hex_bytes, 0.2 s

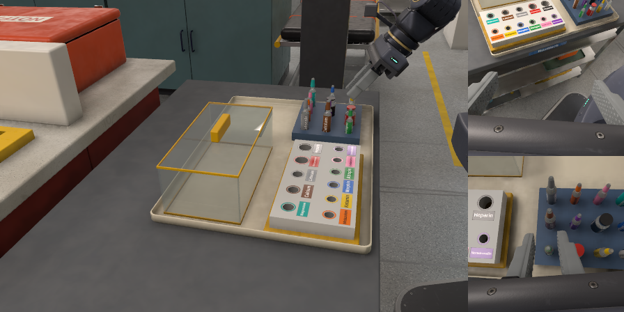R 243 359 874, -60 80 9, 15 0 99, 26. L 423 206 482, -50 66 56, 70 -7 71, 110. Camera 1287, -2 51 86, 100 4 0

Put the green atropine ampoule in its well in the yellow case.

6E2806984800800800C42800800800800800800000
